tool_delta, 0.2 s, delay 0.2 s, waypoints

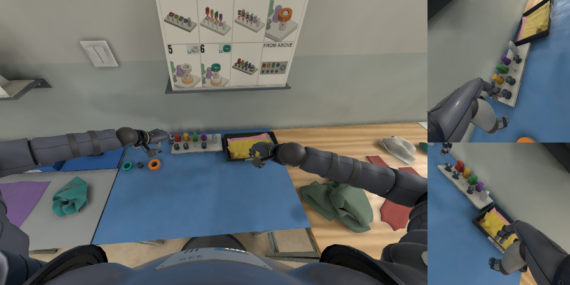R 188 550 328, 0 100 0, -28 0 96, 39, tips 15 20 125, 24 74 126, 6 74 126, -10 40 66, -21 39 59. L -240 575 420, -4 99 12, -63 7 -77, 42, tips 15 -18 124, 23 -75 125, 6 -75 125, -10 -40 66, -22 -39 59. Base. Head 0 52. Camera 658, 0 79 62, 100 0 0

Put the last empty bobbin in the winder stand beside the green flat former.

R501500500500500498501t500500500l500500500 L474547499503499501499t501499500i500500500m500500500r500500499l500500500 B500500500 E500500
